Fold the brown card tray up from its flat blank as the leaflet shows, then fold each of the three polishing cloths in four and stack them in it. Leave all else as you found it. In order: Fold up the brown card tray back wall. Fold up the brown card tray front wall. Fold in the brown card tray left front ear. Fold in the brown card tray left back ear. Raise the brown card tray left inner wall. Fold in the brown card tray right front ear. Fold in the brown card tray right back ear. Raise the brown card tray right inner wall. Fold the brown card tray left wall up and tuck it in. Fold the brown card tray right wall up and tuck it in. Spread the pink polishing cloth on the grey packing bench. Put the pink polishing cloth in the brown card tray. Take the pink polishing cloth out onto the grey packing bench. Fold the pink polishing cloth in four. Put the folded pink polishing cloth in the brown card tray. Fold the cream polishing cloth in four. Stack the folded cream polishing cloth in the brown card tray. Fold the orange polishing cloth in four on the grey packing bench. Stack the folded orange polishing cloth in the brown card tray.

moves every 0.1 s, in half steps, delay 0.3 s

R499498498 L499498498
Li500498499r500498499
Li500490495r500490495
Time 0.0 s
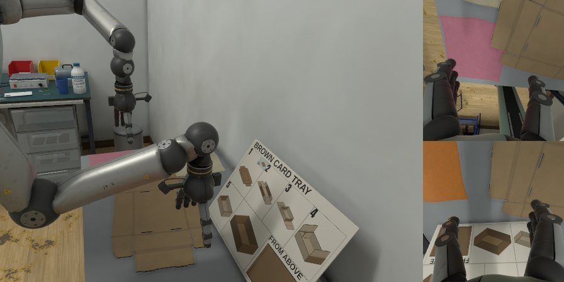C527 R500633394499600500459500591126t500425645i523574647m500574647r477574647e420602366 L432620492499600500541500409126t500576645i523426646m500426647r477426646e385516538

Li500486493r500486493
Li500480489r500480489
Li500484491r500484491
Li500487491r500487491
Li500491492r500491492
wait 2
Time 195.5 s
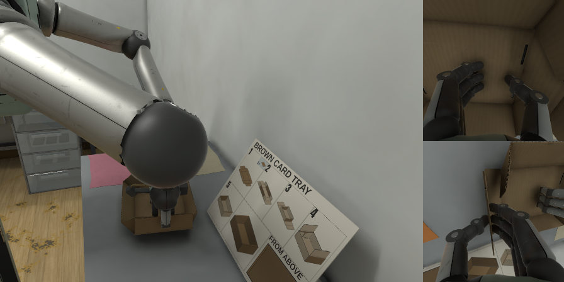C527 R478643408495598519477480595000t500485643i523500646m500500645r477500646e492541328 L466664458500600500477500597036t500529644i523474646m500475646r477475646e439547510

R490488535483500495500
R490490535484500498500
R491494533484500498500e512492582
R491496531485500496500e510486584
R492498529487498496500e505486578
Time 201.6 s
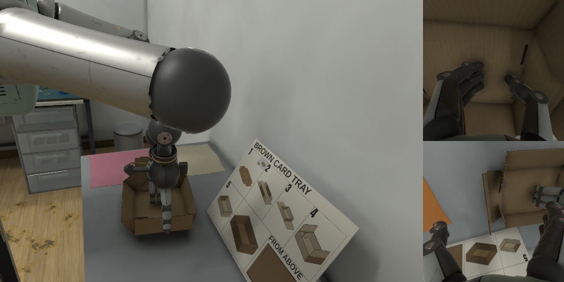C527 R478630406497599512477487597126t500404630i523598632m500599631r477598632e496528332 L466664458500600500477500597036t500529644i523474646m500475646r477475646e439547510

R499500502500498500500 L495518503
R501498504500486500500 L495502503
R502496509502474501500e502492507 L495484503
R501494511502468501500e504490509 L495466503
R497494510502466501500e505488512 L497452503i500499500m500499500
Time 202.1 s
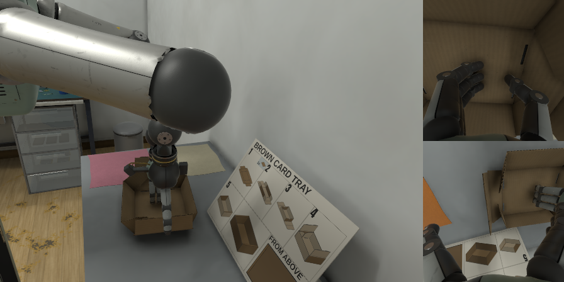C527 R479630406497599512475487596126t500398625i523602629m500602629r477601629e496528332 L466664458500600500477500597036t500529644i523474646m500475646r477475646e439547511

R498496508502468501500e503496511 L496454501
R498498506500480500500e504498509 L496470501
hold
hold
R499496504502486501500 L498484501
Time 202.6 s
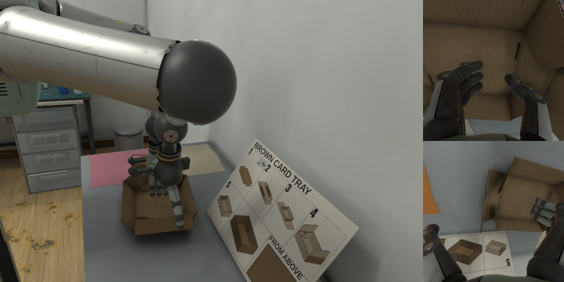C527 R479629408492599512449486585126t500398625i523602629m500602629r477601629e497525334 L466655459500600500477500597039t500530645i523472647m500473647r477473647e439541514

R500494508503474503500 L494466500
R499494510503470503500 L494460500
R499496512503470503500 L494464500
R501496511503468503500 L487468501
R501494511503468503500 L477472500
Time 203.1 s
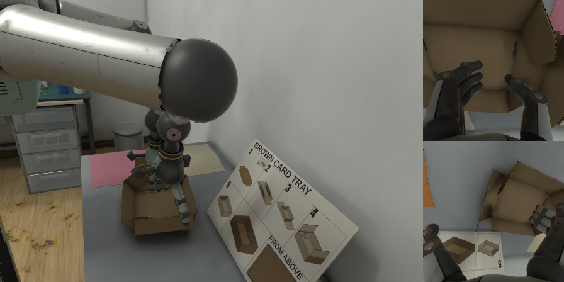C527 R480629409489599512438484577126t500398625i523602629m500602629r477601629e497525335 L465650459500600500477500597040t500530645i523472647m500472647r477473647e438537515

R501494511503470503500 L473472501
R501494511501470502500 L471474500t500501500i500499500m500498500r500498500
R499496510501468502500 L465484499t500505500i500495500m500495500r500495500
R499496512503468503500e508492525 L459496499t500508500i500492500m500491500r500491500
R500498516502472507500e506492531 L455500498t500511500i500489500m500489500r500489500e493502509
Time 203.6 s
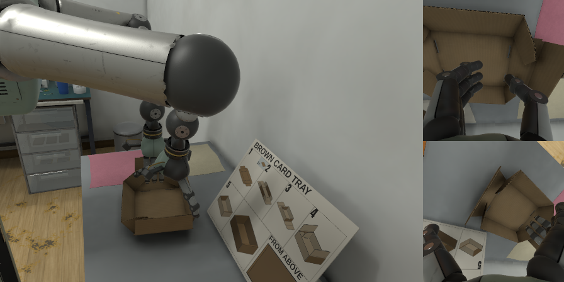C527 R480627412483598511419479555126t500398625i523602629m500602629r477601629e498524339 L461642459500600500477500597040t500530645i523472647m500472647r477472647e437533519

R502500523502474509500e508496538 L453500497t500512500i500488500m500488500r500488500e494500507
R501502527501474511500 L455500498t500513500i500488500m500488500r500488500
R501502527501474511500 L455500498t500513500i500488500m500488500r500488500
R499500527501476511500 L455500498t500513500i500488500m500488500r500488500
R499502527501476511500 L455500498t500511500i500490500m500490500r500490500
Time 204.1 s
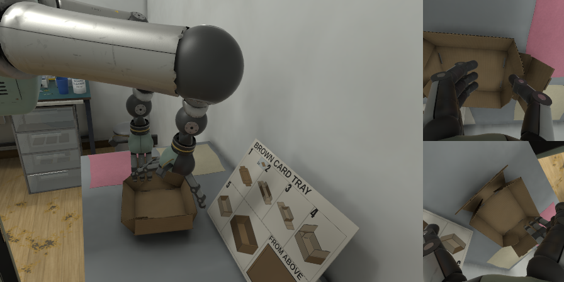C527 R481627418473596507408472528126t500398625i523602629m500602629r477601629e500522347 L449641458500600500477500597066t500542645i523458647m500458647r477458647e435534521

R499502527502474509500 L455500498
R501502527502474509500 L455498498
R501502527501474511500 L455498498500498500500
R501502527501474511500 L455502496
R499502527501474511500 L460512495e499512496
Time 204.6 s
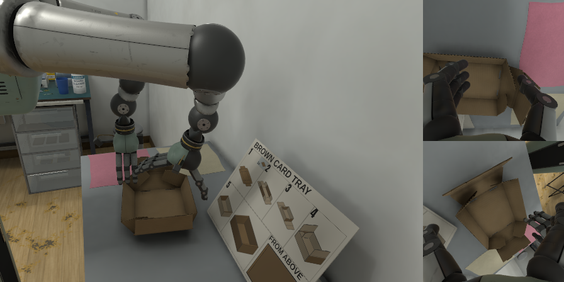C527 R481628425463593501407463505126t500398625i523602629m500602629r477601629e501523360 L437641458500600500477500597093t500556645i523445647m500445647r477445647e433536523

R499504525501476511500 L465520492
R497512524500482508500 L467524491
R493522525498490506500 L469526491
R489528524499494504500 L481524495
R491528525499494504500 L492522498
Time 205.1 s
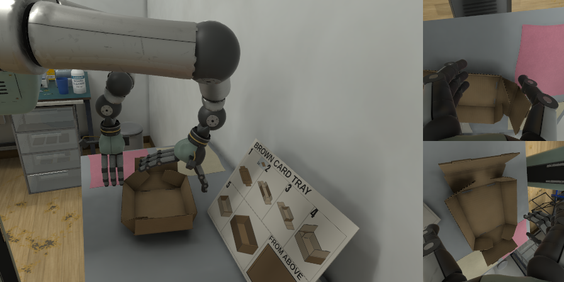C527 R482629432454589492413454485126t500398625i523602629m500602629r477601629e500524375 L427644457500600500477500597094t500557645i523445647m500445647r477445647e433540522

R491528525498494506500 L498522499
R492528523498494506500 L498522499
R494530513 L498522499
R497532503 L499520498
R499534498 L499520498
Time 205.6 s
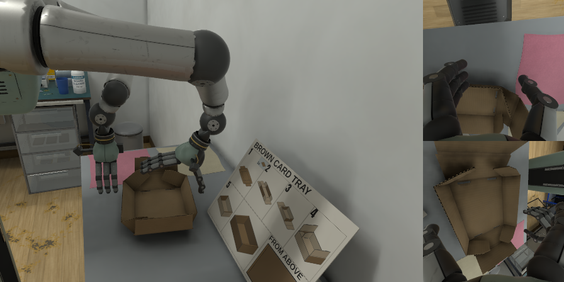C527 R479637439450586488416449481126t500398625i523602629m500602629r477601629e497530388 L425651456500600500477500597094t500557645i523445647m500445647r477445647e431546522

R499532498 L499518498
R499518498 L499512498
hold
R498498499
L498498499
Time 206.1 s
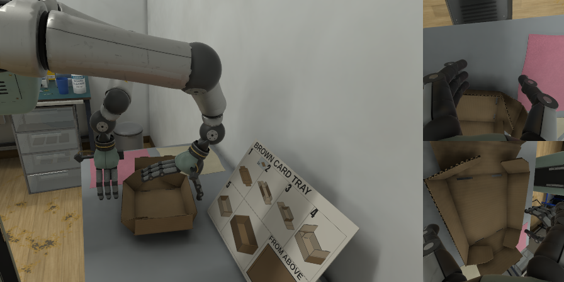C527 R479645439450586488417448480126t500398625i523602629m500602629r477601629e495536392 L425656456500600500477500597094t500557645i523445647m500445647r477445647e430549521

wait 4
R497498497
L499500496
hold
R499498498 L499498498
hold
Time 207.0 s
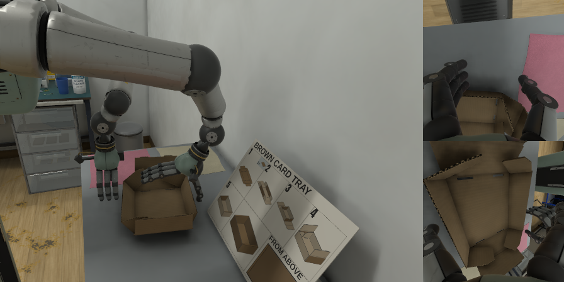C527 R479645439450586488417449480126t500398625i523602629m500602629r477601629e495536391 L425656456500600500477500597094t500557645i523445647m500445647r477445647e430549521

hold
R492498498 L504500501
R488498497 L508500502
R487498494 L510498501
R489498495 L510498501
R490498497 L510496503
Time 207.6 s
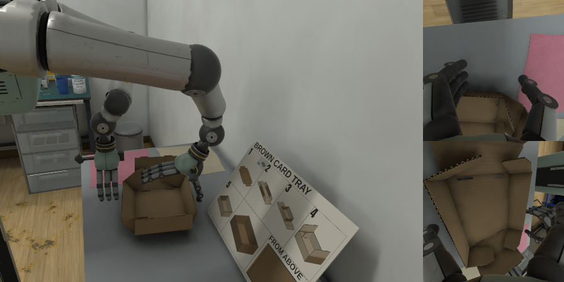C527 R478645439450586488417449480126t500398625i523602629m500602629r477601629e495536391 L426656456500600500477500597094t500557645i523445647m500445647r477445647e430549521

R490498497 L508496502
R492498498 L506494502
R492498498 L506494500
R493498496 L508494500
R493498496 L508496500
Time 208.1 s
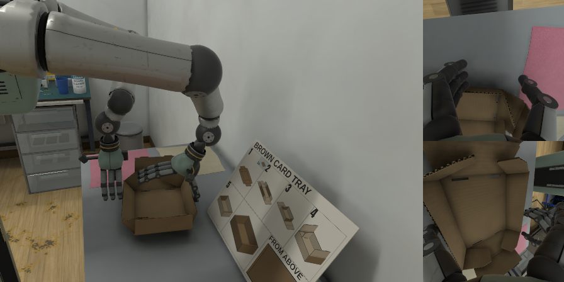C527 R476645438450586488416449480126t500398625i523602629m500602629r477601629e495536389 L428656457500600500477500597094t500557645i523445647m500445647r477445647e430548522

R492496498 L508496502e504490499
R492496498 L508496502
R494498498 L508496502
R492498498 L508496500r500499499
R490498497 L508498500
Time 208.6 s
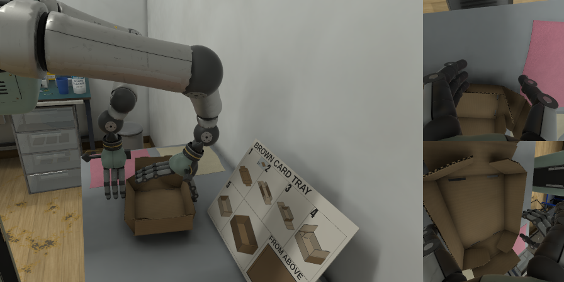C527 R475645438450586488416449480126t500397625i523602629m500602629r477601629e496536388 L431655457500600500477500597094t500557645i523445647m500445647r477445647e431546522

L508498500
R492498498 L508498502
R490498497 L508498502
Re499496504 L508498502r500499500
R493498496 L508498502
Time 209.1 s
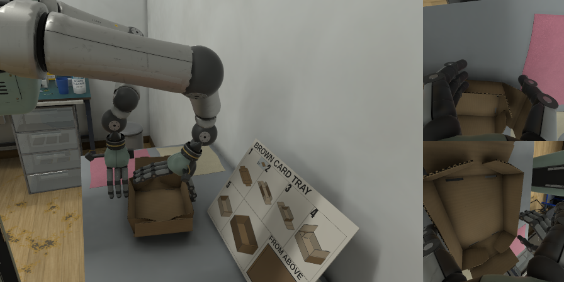C527 R474645438450586488416449480126t500397624i523602629m500602629r477601629e496536388 L433654458500600500477500597094t500557645i523445647m500445647r477445646e431545522

L506498502
hold
R496500499
hold
Rt500501501
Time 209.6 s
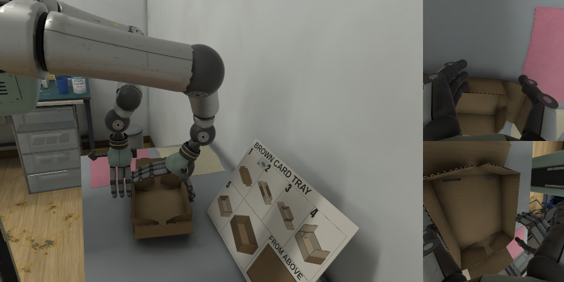C527 R473644437450586488416449480126t500397624i523602629m500602629r477601629e496535387 L435654458500600500477500597094t500557645i523445647m500445647r477444646e431545522

hold
Lr500499501
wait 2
R494504498504500495500
R492510498505500489500
R491512495504498487500 L499500498r500501500
R491512495504498485500
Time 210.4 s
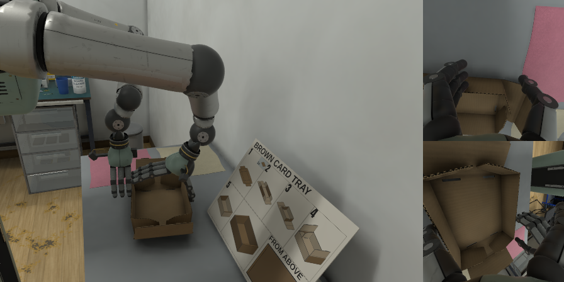C527 R472645437452587489415451480126t500397624i523602629m500602629r477601629e497535386 L435654458500600500477500597094t500557645i523445647m500445647r477444647e431545522

R492512498504500485500t500502502
R492512498504500485500
R492514498504500485500 Lr500500499
R492514498504500485500
R493514496504500485500
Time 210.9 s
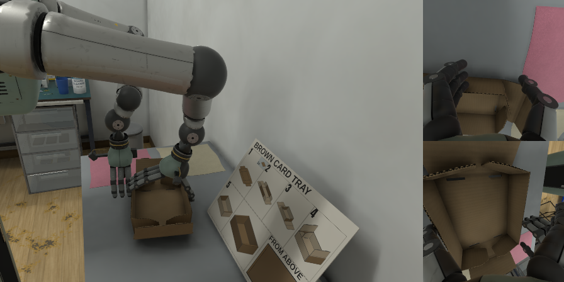C527 R471648437465593492409464478126t500397624i523602629m500602629r477601629e497535383 L435654458500600500477500597094t500557645i523445647m500445647r477445647e431545522

R493514496504500485500 Lr500499500
R492514498502500484500
R494514498502500484500
R494514498504498485500t500503502
R495514496504498485500 Lr500499500
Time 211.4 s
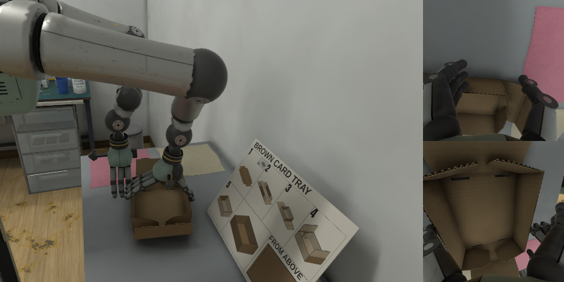C527 R471652437480598495405479478126t500397624i523602629m500602629r477601629e497536382 L435654458500600500477500597094t500557645i523445647m500445647r477445646e431545522

R495514496504500485500
R496514499504500487500t500502502 Lr500498500
R496508499502500492500
hold
hold
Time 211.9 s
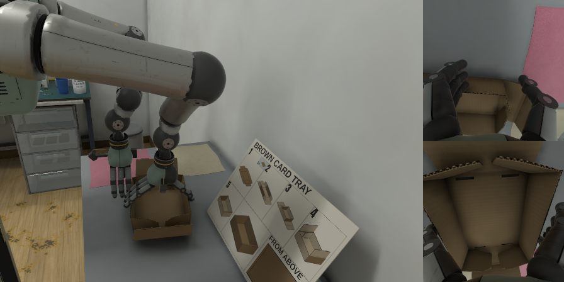C527 R471656437494600499403494477126t500398625i523602629m500602629r477601629e497538383 L435654458500600500477500597094t500557645i523445647m500445647r477445647e431545522

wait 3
R497502497501498498500
R497504497499498496500
R496504499500500494500
R496504499t500503503
R498504499501500496500
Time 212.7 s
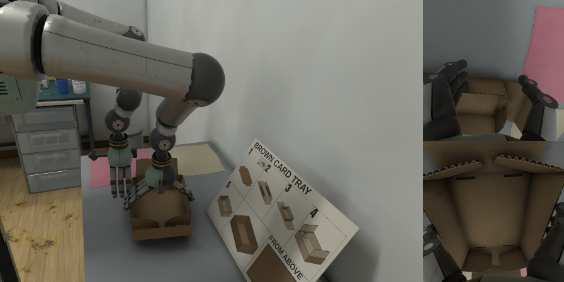C527 R471657437498600499403498476126t500397624i523602629m500602629r477601629e497538384 L435654458500600500477500597094t500557645i523445647m500445647r477444647e431545522

R498506499502500494500r500502499
R499498498500500500500
Rr500501499
hold
Rr500499500
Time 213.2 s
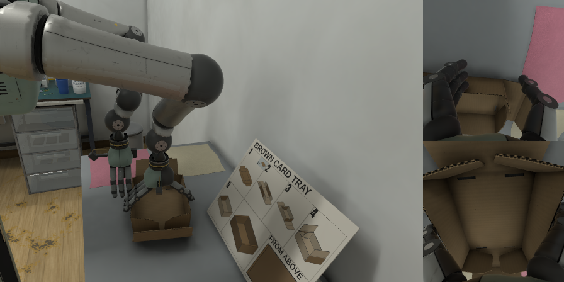C527 R471657437500600500403499477126t500398625i523602628m500602629r477603628e496539384 L435654458500600500477500597094t500557645i523445647m500445647r477444647e431545522

L498498499
hold
R496500499501498498500 Lr500500499
R496504499t500502501r500502498
R498506499501500498500
R498506499r500503498
R498506499 Lr500500501
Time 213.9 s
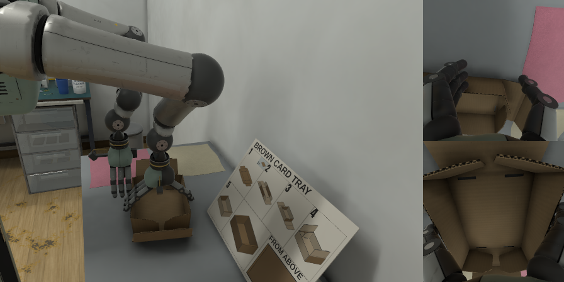C527 R471657437500600500403500476126t500398625i523602628m500602629r477601630e496539385 L435654458500600500477500597094t500557645i523445647m500445647r477444646e431545522

R498508499r500503498
Rr500499500
hold
R499506498i500499501r500498501
R499508498t500502502
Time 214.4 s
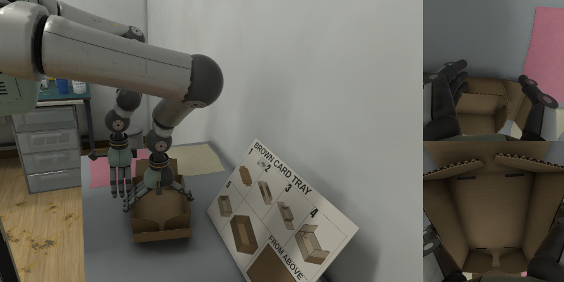C527 R471658437501600500403501477126t500398625i523603628m500602628r477604627e496539385 L435654458500600500477500597094t500557645i523445647m500445647r477444647e431545522

Rr500502499
hold
Rr500501499
hold
Ri500498502
L498498499t500499500i500501500m500501500r500501500
Ri500497502 L491488502t500495500i500504500m500504500r500504500
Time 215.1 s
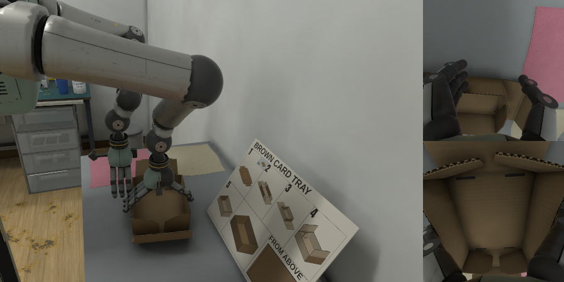C527 R470658437501600500403501477126t500397624i523604627m500603628r477602629e496539385 L435654458500600500477500597094t500557645i523445647m500445647r477444647e431545522

R499508498 L484478504t500492500i500508500m500507500r500508500
L487470509498502499500t500489500i500510500m500510500r500510500
L494466515496502499500i500511500m500511500r500511500
L499464518496502499500t500493500i500512500m500511500r500512500
Ri500499501 L501466519496502499500t500495500i500512500m500512500r500512500
Rt500503503 L510476525496502499500t500495500i500510500m500511500r500511500
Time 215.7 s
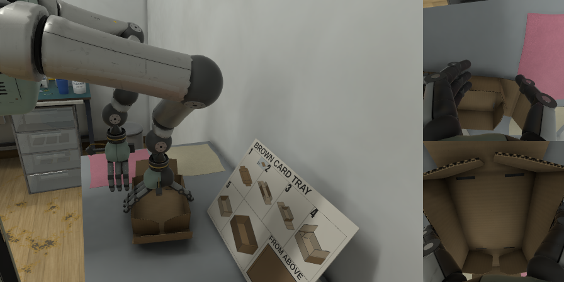C527 R470658437500600500403500477126t500397624i523602629m500602628r477602629e496539385 L433647461501600498477502597073t500547645i523456647m500456647r477455647e429541526

L522488533494500500500t500493500i500505500m500505500r500505500
L529494537492500500500t500492500i500504500m500504500r500505500
L529496537492500498500t500494500i500501500m500501500r500501500
L529496537492500498500t500494499i500505499m500506499r500506499e464482532
Rr500501499 L529494537492500498500t500499500i500501500m500501500r500501500e468480526
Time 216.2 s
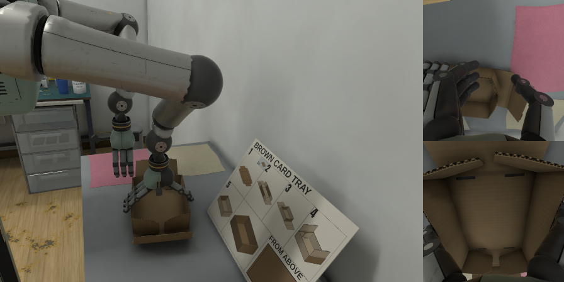C527 R470658437500600500403500477126t500397624i523602628m500602628r477602629e496539385 L438643469501600492479508597055t500539645i523467647m500467647r477467647e421535536

L529494537492500498500t500497500m500501500
L529494537492500498500t500492499i500503500m500503500r500503500
L529496537492500498500t500484496i500508498m500508498r500508498
L530496535492500498500t500498500i500499500m500499500r500499500
Rt500504504 L530494535492500498500
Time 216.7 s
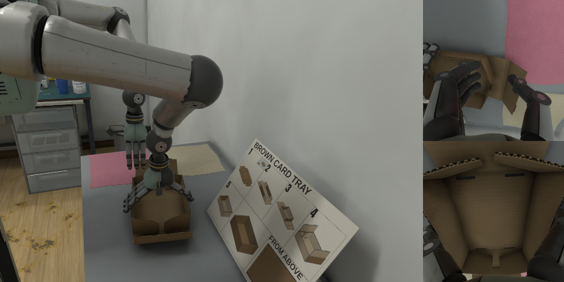C527 R470658437500600500403500477126t500397624i523602628m500602628r477602629e496539385 L446642479503599485479515597045t500533645i523470647m500470647r477470647e412531543

R499508498r500502499 L530496535494500498500i500495501r500495501
L529504531496500499500
Rt500505504 L528512525496500499500t500502500
Rr500499501 L529516523
Rr500498501 L528516520498500499500e512504493
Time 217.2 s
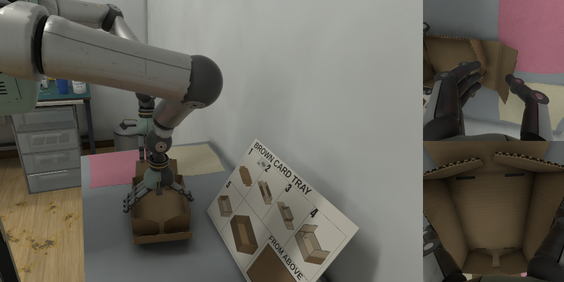C527 R470658437500600500403500477126t500397624i523602628m500602628r477605627e496539385 L454642488504598480479521596045t500532645i523469647m500469647r477469647e407530546

Rr500497502 L519522514e515504492
Rr500497502 L507528504e510514493
Rr500498501 L499530498e506520493
L499528498e506518493
L499530498
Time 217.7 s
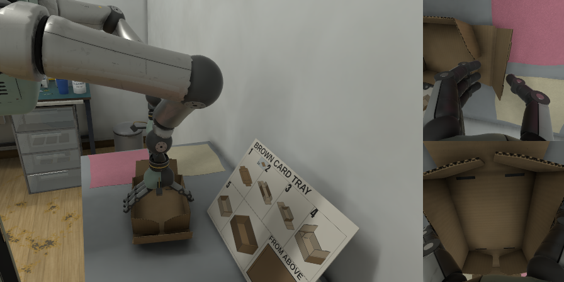C527 R470658437500600500403500477126t500397625i523603628m500603628r477603628e496539385 L460648492504597478479523595046t500533645i523469647m500469647r477469647e409532545

L501532498
Rt500505504 L499532498
Rm500499501r500501499 L499528498
L498518499
Rt500504504r500502498
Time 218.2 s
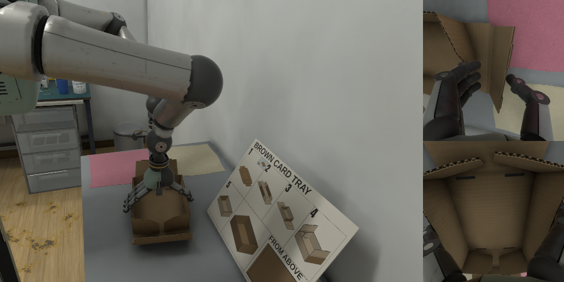C527 R470658437500600500403500477126t500398625i523602628m500602628r477601630e496539385 L459657492504597478479523595046t500533645i523469647m500469647r477469647e410538543

hold
Rr500502498
Rr500503498
hold
Rr500502498
R499508498
Rt500505505 L499500496
Rm500498502 L501504488
Rr500501499 L504508478501500498500
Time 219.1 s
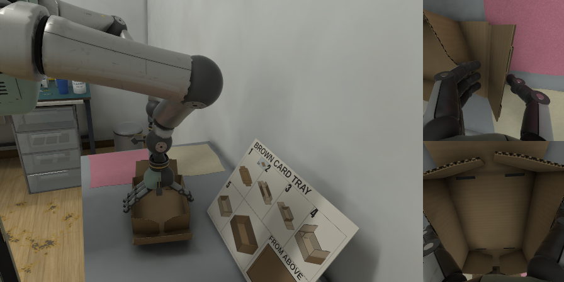C527 R470658437500600500403500477126t500397624i523602628m500603628r477603628e496540385 L459659492504597478479522595046t500533645i523469647m500469647r477469647e411539542

L505510474
Rm500497502 L506510472
L505506474
Rm500497502 L507504475
L504504478
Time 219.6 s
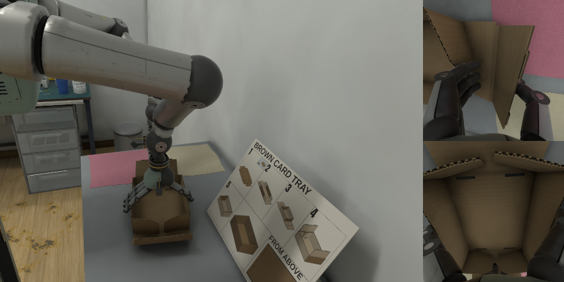C527 R470658437500600500403500477126t500397625i523602628m500603628r477602628e496539385 L460661488505597478479522595046t500533645i523469647m500469647r477469647e413542540

Rt500505504 L503502480
L503500482498500499500
L502498484496500499500e508500494
Rm500501500 L502496486494500498500
Rt500504503 L501492488492500498500
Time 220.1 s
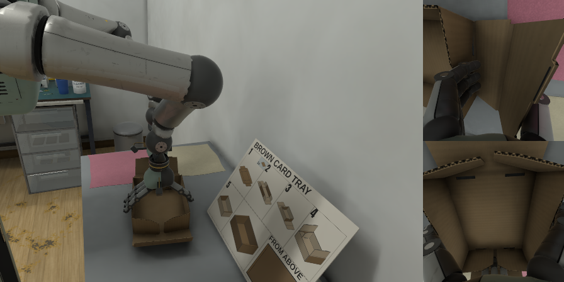C527 R470658437500600500403500477126t500398625i523602628m500601629r477602629e496540385 L462662482505597477479523595046t500533645i523469647m500469647r477469647e416544537

L501492490490500497500
L500490492490500497500i500499500
R499508498m500497502 L500488492492500498500r500499500
L500488492492500498500
Rm500496502 L500488492490500499500
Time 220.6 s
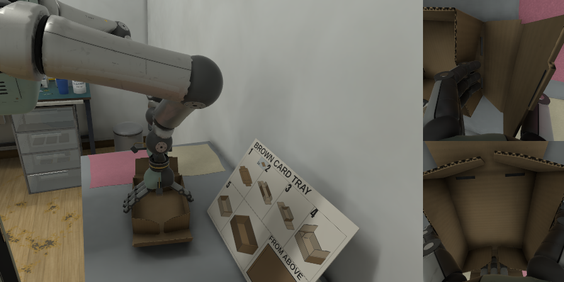C527 R470658437500600500403500477126t500398625i523602628m500604627r477602628e496540385 L462660479507595470480531593047t500533645i523469647m500469647r477469647e414544539

Rt500503503 L500488492490500499500
L502486492490500497500
Rm500501499 L500486492492500498500
R501508496 L499492496494500498500
Rm500503498
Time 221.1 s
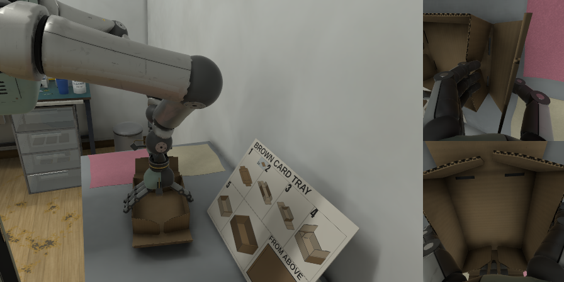C527 R470658437500600500403500477126t500398625i523602629m500599630r477602629e496540385 L463657477509592463480538590047t500533645i523469647m500469647r477469647e411543541

hold
hold
R501508498m500501499
Rr500502498
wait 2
L499494498492500498500t500503500i500497500m500497500r500497500
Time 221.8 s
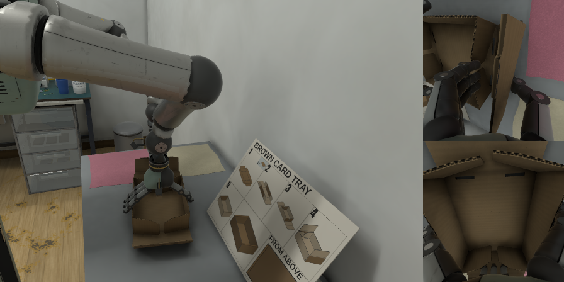C527 R470659437500600500403500477126t500397625i523602628m500602628r477602629e496540385 L463657477509591460480541589047t500533645i523469647m500469647r477469647e410543541

L499488496482500497500t500502500m500498500
L499486496476500496500t500506500i500494500m500495500r500493500
L501486496472500494500t500503500i500498500m500498500r500498500
R501508496t500504504 L501486498473500493500t500506500i500496500m500496500r500496500
L501486498473500493500t500503500i500498500r500499500
L500484500472500494500t500506500i500495500m500495500r500495500
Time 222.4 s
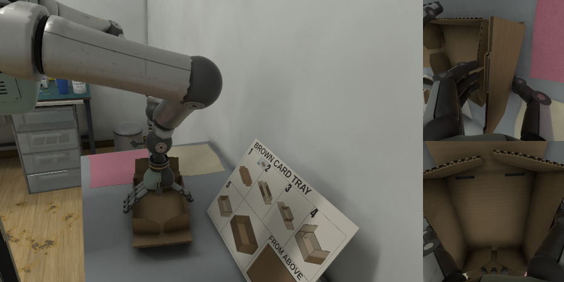C527 R470659437500600500403500477126t500397625i523602628m500602628r477602629e496540385 L463654476511585448482553583054t500537645i523465647m500466647r477465647e404545544

L500486500472500494500t500503500i500497500m500497500r500497500
L500486500473500493500t500505500i500495500m500495500r500495500
L498486499473500493500i500497500r500497500
L498486499474500495500t500506499i500494500m500494500r500494500
L500488500476500496500t500503499i500497500m500496500r500497500
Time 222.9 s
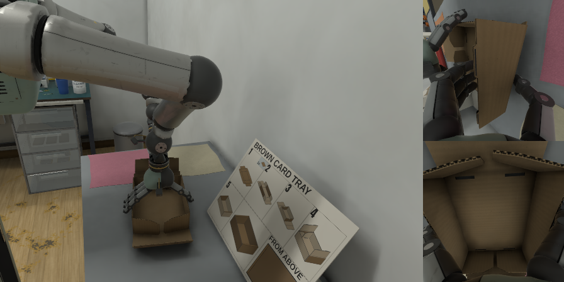C527 R470659437500600500403500477126t500397625i523602628m500602628r477602629e496540385 L463650476516566427485575565067t500545645i523460647m500461647r477460647e397549546

L501488496479500494500t500505499i500494500m500494500r500494500
L499488496481500495500t500501500i500497500m500497500r500497500
L499488496483500495500t500503500i500494500m500495500r500494500
L501488496487500496500t500500501i500498500m500498500r500498500
L502490492490500497500t500502501i500495500m500495500r500495500
